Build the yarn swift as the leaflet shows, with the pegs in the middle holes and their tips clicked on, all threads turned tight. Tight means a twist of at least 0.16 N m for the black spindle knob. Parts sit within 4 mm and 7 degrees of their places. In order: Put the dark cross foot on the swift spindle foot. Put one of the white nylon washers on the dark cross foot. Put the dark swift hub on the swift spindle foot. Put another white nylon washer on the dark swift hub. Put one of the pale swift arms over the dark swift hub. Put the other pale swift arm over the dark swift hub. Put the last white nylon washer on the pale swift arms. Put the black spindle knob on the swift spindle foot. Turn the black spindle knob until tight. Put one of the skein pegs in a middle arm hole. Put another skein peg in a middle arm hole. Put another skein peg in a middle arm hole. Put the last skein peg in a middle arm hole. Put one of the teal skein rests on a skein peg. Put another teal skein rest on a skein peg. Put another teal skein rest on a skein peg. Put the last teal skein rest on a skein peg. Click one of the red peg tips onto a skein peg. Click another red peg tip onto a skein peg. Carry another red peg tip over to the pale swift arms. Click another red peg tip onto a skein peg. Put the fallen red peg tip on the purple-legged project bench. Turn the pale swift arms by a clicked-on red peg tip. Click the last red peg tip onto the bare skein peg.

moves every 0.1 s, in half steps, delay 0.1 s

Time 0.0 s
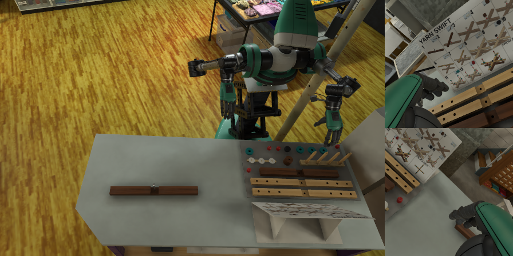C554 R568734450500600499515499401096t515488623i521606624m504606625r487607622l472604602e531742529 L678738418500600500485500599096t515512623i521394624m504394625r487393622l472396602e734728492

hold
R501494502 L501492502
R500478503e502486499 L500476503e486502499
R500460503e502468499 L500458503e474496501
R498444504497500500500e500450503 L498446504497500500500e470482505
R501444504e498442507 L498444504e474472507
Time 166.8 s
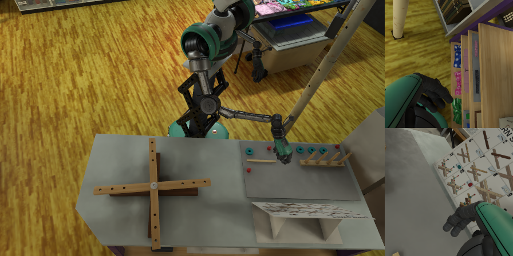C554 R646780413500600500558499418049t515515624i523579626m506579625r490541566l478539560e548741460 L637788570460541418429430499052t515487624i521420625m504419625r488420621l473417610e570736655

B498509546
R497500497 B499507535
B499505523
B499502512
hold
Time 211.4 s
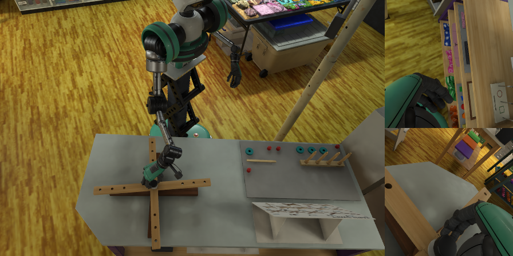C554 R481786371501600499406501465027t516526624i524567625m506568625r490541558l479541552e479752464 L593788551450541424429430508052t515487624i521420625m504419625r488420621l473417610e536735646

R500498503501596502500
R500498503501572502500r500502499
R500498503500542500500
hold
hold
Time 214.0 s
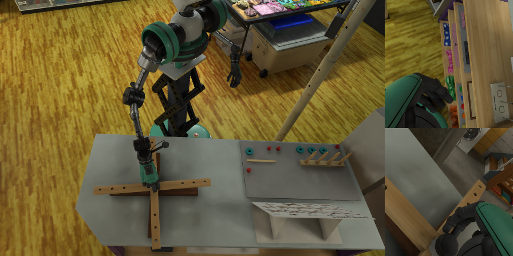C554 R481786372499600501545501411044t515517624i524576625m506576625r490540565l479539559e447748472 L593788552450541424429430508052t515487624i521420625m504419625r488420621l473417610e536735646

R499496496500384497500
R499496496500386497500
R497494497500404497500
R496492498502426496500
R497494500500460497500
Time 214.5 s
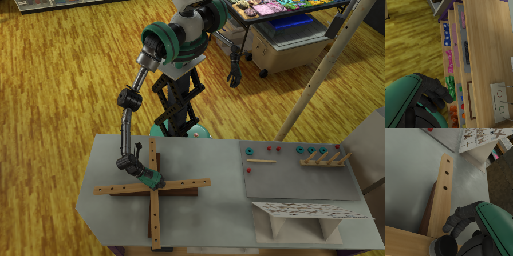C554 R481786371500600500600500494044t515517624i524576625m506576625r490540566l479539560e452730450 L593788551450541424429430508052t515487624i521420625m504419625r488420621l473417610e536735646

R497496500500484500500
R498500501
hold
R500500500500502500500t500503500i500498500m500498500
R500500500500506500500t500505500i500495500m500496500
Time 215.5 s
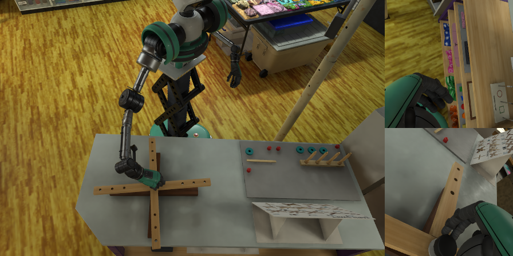C554 R481785371500600500600500495032t515524624i524570625m506571625r490540566l479539560e451731451 L593788552450541424429430508052t515487624i521420625m504419625r488420621l473417610e536735646

R498502501500564500500t500501500m501500500
R497500500499558498500t501508498i499497499m500496499r500500499l500500499
R500500500499554498500t502515496i499492498m500491497r500500497l501500497
R500502500500554500500t503519494i498490497m499488496
R500500500500554500500r500500497
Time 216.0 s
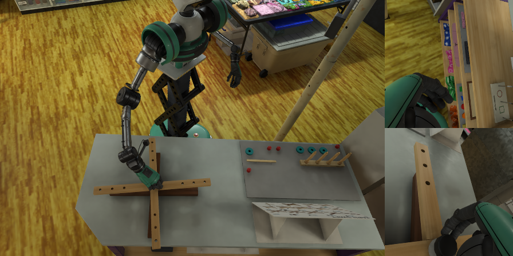C554 R481785371501600500582499443028t515527624i524569625m506571625r490540564l479539558e444742465 L593788552450541424429430508052t515487624i521420625m504419625r488420621l473417610e536735646

R499500498500554500500i498489498r500500497l501500497
R499500498500552500500
R500502500501552502500r500500497
R500502500501552502500t501518495r500500497l500500498
R500502500500554500500
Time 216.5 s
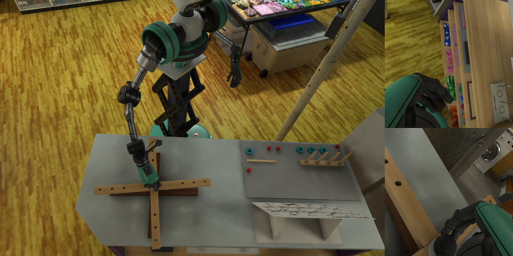C554 R481785371501600500552499414028t516527624i524569626m506570625r490540561l479539555e444746471 L593788552450541424429430508052t515487624i521420625m504419625r488420621l473417610e536735646

R500502500500554500500
R499502498501554502500t500518495r500501498l500501498
R499502498501552502500
R499502498501552502500
R499502498500552500500i499490497r499501499l500501499
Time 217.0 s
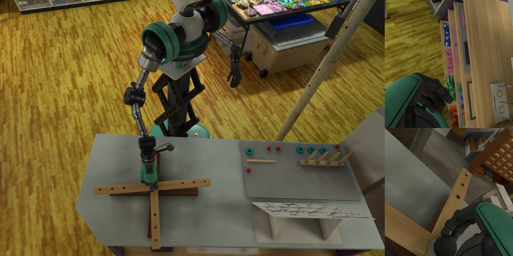C554 R481785371501600500507500400028t515526624i524568625m506569625r491541557l479540552e450751474 L593788552450541424429430508052t515487624i521420625m504419625r488420621l473417610e536735646

R497502500500554503500
R498502501500554503500
R497502500501554502500r500502499l500501500
R497502500500552500500
R500502500500552500500
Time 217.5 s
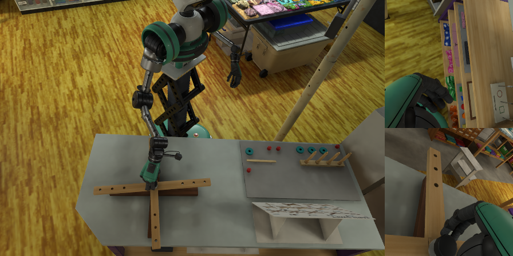C554 R482786371501600500457500410028t515526624i524568625m506569625r490542556l478542551e463754472 L593788552450541424429430508052t515487624i521420625m504419625r488420621l473417610e536735646

R500502500501552502500
R498502501501550502500
R498500501501538502500
R498500501500526500500
R498500501500520500500
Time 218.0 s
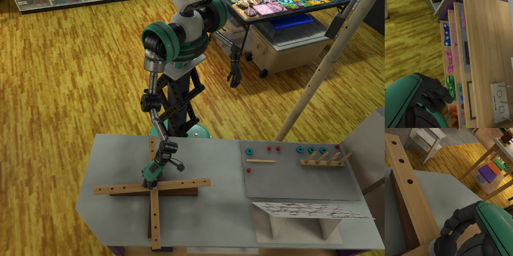C554 R482786371500600500425500434027t515526624i524568625m506569625r490543556l478542551e473754468 L593788551450541424429430508052t515487624i521420625m504419625r488420621l473417610e536735646

R498500501500518500500
R498500501500516500500
R498500501500518500500
R498500501501530502500
R498500501501544502500
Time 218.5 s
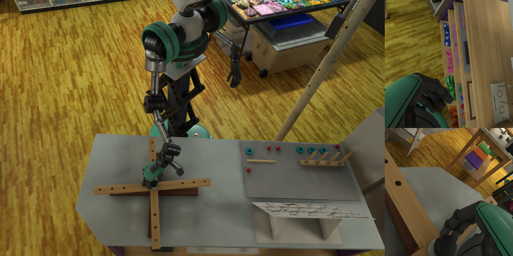C554 R482786371500600499415500448027t515526624i524568625m506569625r490543556l478542551e477752465 L593788551450541424429430508052t515487624i521420625m504419625r488420621l473417610e536735646

R500500500500552500500
R500500500500554500500
R498500501502552499500
R498500501502552499500
R498498501500552500500
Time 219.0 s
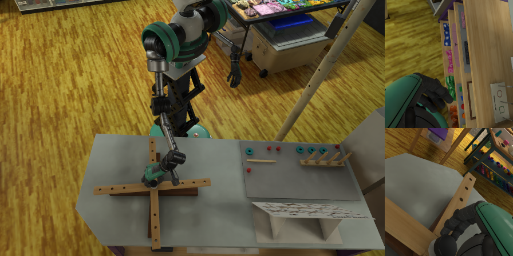C554 R482786371501600500401501490027t515526624i524568625m506569625r490543556l478542551e487744456 L593788551450541424429430508052t515487624i521420625m504419625r488420621l473417610e536735646

R498498501500552500500
R498498501500544500500
R500498503500534500500
R500498503500518500500
hold
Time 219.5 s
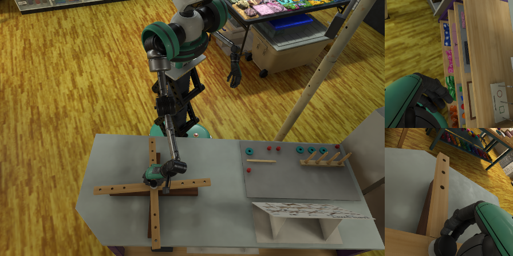C554 R482786371500600500404500528027t515526624i524568625m506569625r490543556l478542551e492735449 L593788551450541424429430508052t515487624i521420625m504419625r488420621l473417610e536735646

hold
R500498500500490500500t502514496i498493498m500493498
R500500500502478499500t501505499i499498499m500498499
R500500500502456499500t500499500i500501500m500501500
R501500502500434500500t499499500
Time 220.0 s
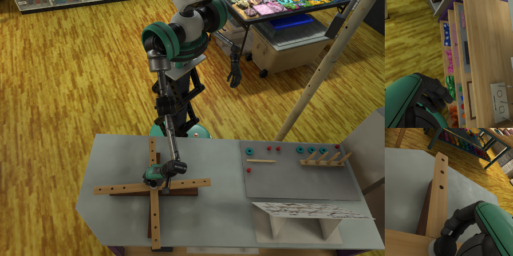C554 R482786371500600500402500519029t516525624i524569625m506570625r490543556l478542551e491739452 L593788551450541424429430508052t515487624i521420625m504419625r488420621l473417610e536735646

R500500503500408500500t498498500i500501500m500502500e439574567
R498502501500392500500t499498500i500502500m500503500
R498502501499384498500t499494500i500505500m500506500r500499501l500499501
R500500500500382497500t500493500i500505500m500504500r500499502l500500503
R500498500500380497500t500496500r500498506l500499504
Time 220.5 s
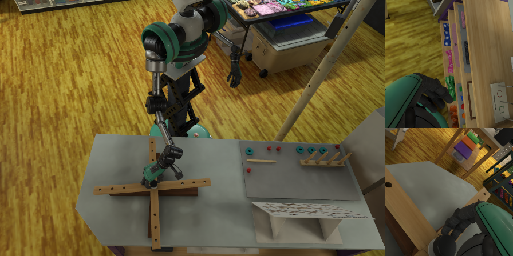C554 R481786371500600500422500438038t515521624i524573625m506574625r490542556l478541552e471754469 L593788552450541424429430508052t515487624i521420625m504419625r488420621l473417610e536736646

R497498500499382498500m501500500r500499504l501497504e397500543
R496498498499382498500m501500500r500497504l501498505
R496498498499382498500r500498503
R497498497499382496500r500499503
R497498497499384496500i499500500r500500502l500500502
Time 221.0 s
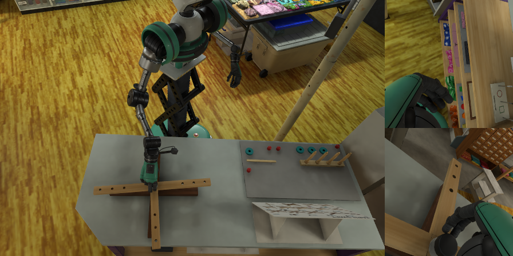C554 R481786371499600501505501400043t515518624i524576625m507575625r490539562l479539558e452752474 L593788552450541424429430508052t515487624i521420625m504419625r488420621l473417610e536736646

R497496497500384497500r500500502
R497496497500382497500r500501502e490446434
R499494496502382496500
R500494494502386496500
R498494494500404497500
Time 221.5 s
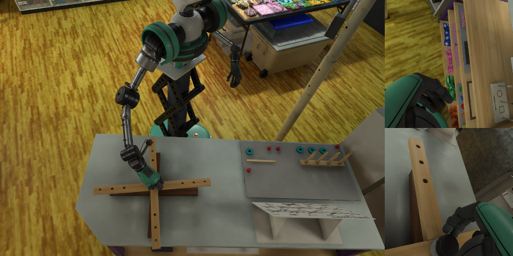C554 R481786371499600500593501463043t515518624i523576625m507575625r490540566l478539560e446735457 L593788552450541424429430508052t515487624i521420625m504419625r488420621l473417610e536735646

R497494497500428497500
R497496500500458497500
hold
R498498501
hold
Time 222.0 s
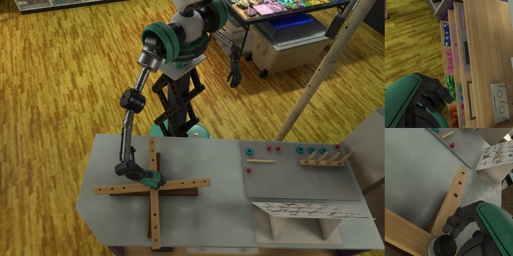C554 R481785371501600500600499507043t515518624i523576625m507575625r490540566l478539560e453728448 L593788551450541424429430508052t515487624i521420625m504419625r488420621l473417610e536735646

Rt500503500i500498500m500498500
R500500500500504500500t500505500i500496500m500496500
R500500500500510500500i500496500m500496500
R500500500500516500500t500504500i500496500m500496500
R500500500500524500500t500504500i500496500m500496500
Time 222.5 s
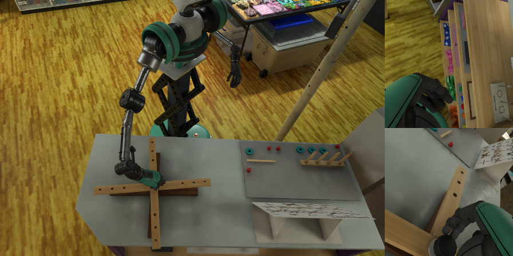C554 R481785371500600500600500502035t515522624i523572625m507572625r490540566l478539560e452729449 L593788551450541424429430508052t515487624i521420625m504419625r488420621l473417610e536735646

R501500502500536500500t500504500i500496500m500496500
R500500500500546500500t500504500i500496500m500501500
R498500501500552500500i500499500m500499500
R498500501500554500500t502511497i500496499m499494498r500500498l501500498
R500500500500554500500t503517495i499492498m499490497r500500497
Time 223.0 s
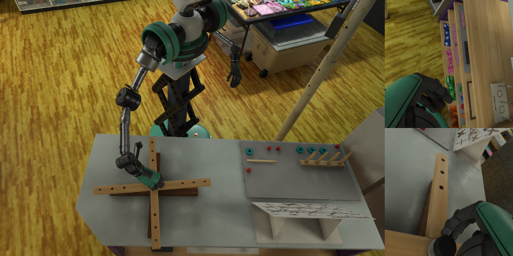C554 R481785371500600500594500466030t514525625i524569626m507571625r490540566l478539560e444736459 L593788552450541424429430508052t515487624i521420625m504419625r488420621l473417610e536735646

R500500500500554500500t503515496l501500497
R500500500500554500500t503516496i498490498m500489497r500500497
R500502500498554501500r500500497l501500497
R500502500498556501500t502517496
R500502500500556500500t502518495r500500497l500500498
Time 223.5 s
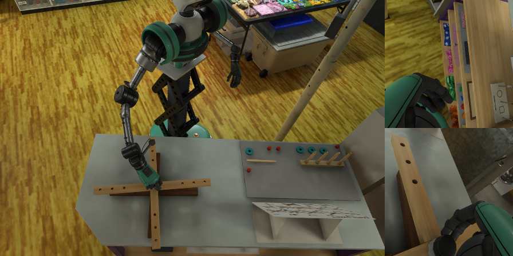C554 R481785371500600500571499430028t515526624i524569625m506569625r490540562l479539556e441741467 L593788552450541424429430508052t515487624i521420625m504419625r488420621l473417610e536735646

R500502500502554499500t501519494i499490497l500500498
R500502500501554502500r500501497l500500498
R500502500501554502500l500501498
R500502500500554500500
R500502500500554500500t502519495r499501499l500501499
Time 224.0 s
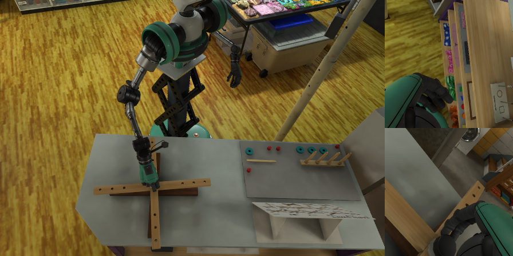C554 R481785371500600500526500403028t515526624i524568625m506569625r491541558l479540553e445748473 L593788552450541424429430508052t515487624i521420625m504419625r488420621l473417610e536735646

R500502500501554502500
R500502500501554502500
R500502500500554500500r500501499l500501499
R500502500500554500500
R500502500501556502500
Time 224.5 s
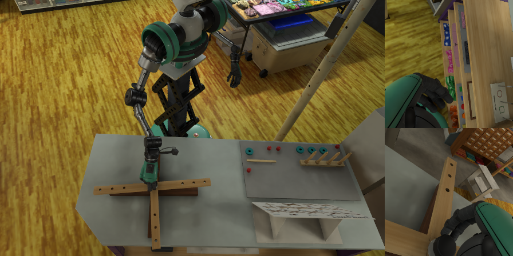C554 R481785371501600499479499402028t515526624i524568625m506569625r490542557l478541552e454752473 L593788552450541424429430508052t515487624i521420625m504419625r488420621l473417610e536735646

R500502500501556502500
R500502500501554502500
R498502501500554500500
R498500501500480500500
Rt507519495m499489496r500501499
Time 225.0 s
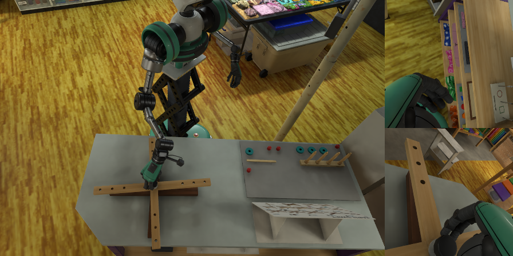C554 R482786371501600499438500421027t511526624i525567625m507570625r490542556l478541551e463753470 L593788552450541424429430508052t515487624i521420625m504419625r488420621l473417610e536735646

R498500501500474500500
hold
R502500499
R502500499500506500500t502524492i498488497m500489496
R500500500500520500500t502525492
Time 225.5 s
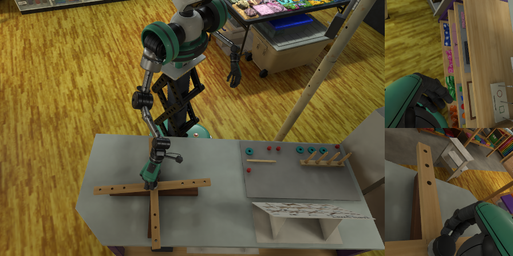C554 R481785371500600500454500411027t516526624i524568625m506568625r490543556l478541551e460753471 L593788552450541424429430508052t515487624i521420625m504419625r488420621l473417610e536735646

R500500500500532500500
R500500500498536501500m500488495
R500500500498536501500i497488497
R500500500500534500500
R497500500500526500500t509524492m499486495
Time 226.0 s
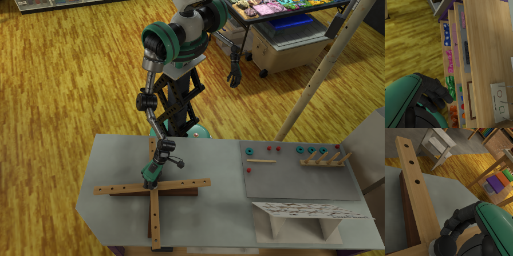C554 R482786371500600499432499426027t511527624i524567625m507569625r490543556l478541551e468753468 L593788552450541424429430508052t515487624i521420625m504419625r488420621l473417610e536735646

hold
Rt512525492
hold
hold
R498500501501504502500
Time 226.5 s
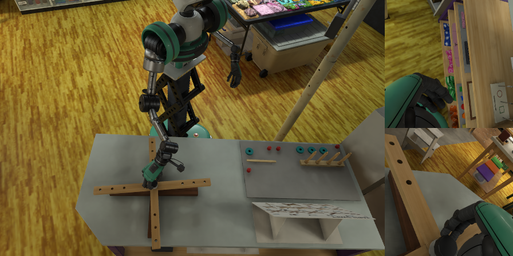C554 R482786371500600499427500432027t511526624i524567625m506569625r490543556l478541551e469753467 L593788552450541424429430508052t515487624i521420625m504419625r488420621l473417610e536735646

hold
R496500501500506500500t512525492
R496500501502506499500
R496500501502506499500
R498500501500506500500
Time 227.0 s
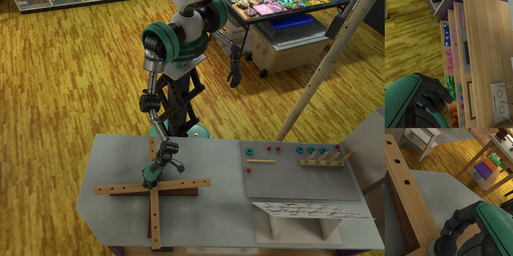C554 R482785371500600500424500434027t512526624i524567625m506569625r490543556l478541551e470753467 L593788552450541424429430508052t515487624i521420625m504419625r488420621l473417610e536735646

R498500501
Rt512525491i497488496
hold
hold
R497498500t506513497i499494499m500493498
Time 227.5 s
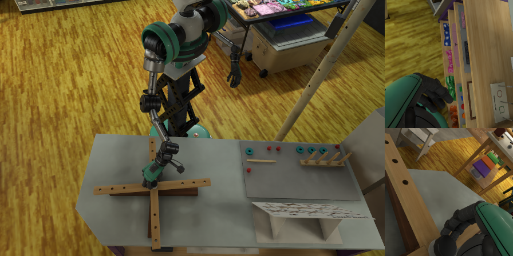C554 R482786371500600499423500436027t513526624i524567625m506569625r490543556l478541551e470753467 L593788552450541424429430508052t515487624i521420625m504419625r488420621l473417610e536735646

Rt499500500i500499500m501500500
Rt499499500i500501500m500501500
R498498501t499499500i500502500m500502500
R498496501t500499500i500502500m499502500
R500488500t500498500i500502500m500503500
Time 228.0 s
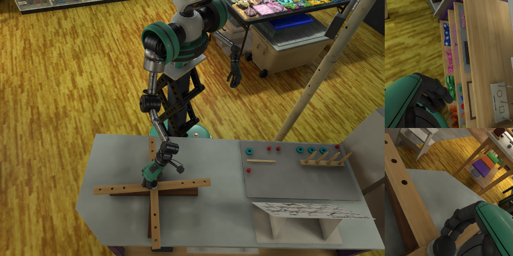C554 R481785371500600499423500436032t513523624i524570625m506571625r490543556l478541551e470753467 L593788552450541424429430508052t515487624i521420625m504419625r488420621l473417610e536735646

R500462500t501491500i500508500m500508500r500499504l500500502e494492490
R510438499500496500500t502491500i499508500r500499503l500499503e494488484
R546438497500480500500t502494500m500505500r500498507l501498506
R585454494500462500500m500501500r500499504
R614472493500450500500l500500503
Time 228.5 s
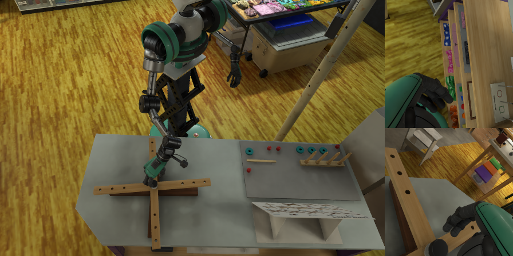C554 R487775371500600499429500430048t514515624i523578625m506579626r490541561l479540555e470751464 L593788552450541424429430508052t515487624i521420625m504419625r488420621l473417610e536735646

R627484493502444499500r500500502l500500502
R629492498502444499500l500500502
R627492503500444500500r500500502
R628492510500444500500r500500502
R629492514500442497500l500500501
